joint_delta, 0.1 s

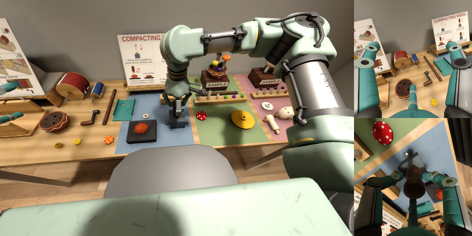R joints 102 20 -95 110 133 -103 2, 423 -36 122, 0 0 -100, -48 88 0, 46, tips 0 -31 147, 27 15 146, -27 16 147. L joints 0 45 64 129 -124 99 -107, 384 480 271, 95 -24 -20, -16 -92 35, 142, tips 0 82 147, 71 -41 147, -71 -41 147. Torso joints 279. Base. Head -5 55. Camera 96 -4 503, 57 -5 -82, -9 -100 0

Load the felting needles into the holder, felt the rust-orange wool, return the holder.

R500501500500500500500497t500503500i498499500m502499500 B500500500
